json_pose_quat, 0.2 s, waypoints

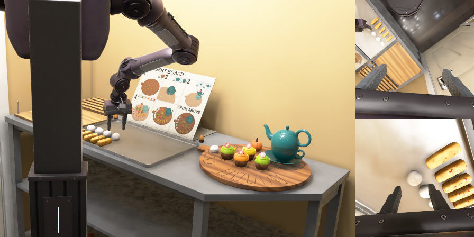R 459 -188 63, 23 5 -97, -22 98 0, 53. L 512 189 592, 0 0 -100, 0 100 0, 110. Base. Camera -1384 -116 665, 94 -17 -29, -16 -99 5
{"right": {"position": [0.459, -0.188, 0.063], "rotation": [0.119, -0.108, 0.987, 0.012], "gripper": 0.053}, "left": {"position": [0.512, 0.189, 0.592], "rotation": [0.001, 0.000, -1.000, 0.000], "gripper": 0.110}, "base": [0.000, 0.000, 0.000]}

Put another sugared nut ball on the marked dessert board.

{"right": {"position": [0.458, -0.187, 0.049], "rotation": [0.119, -0.104, 0.987, 0.012]}, "left": {"rotation": [0.000, 0.000, -1.000, 0.000]}}
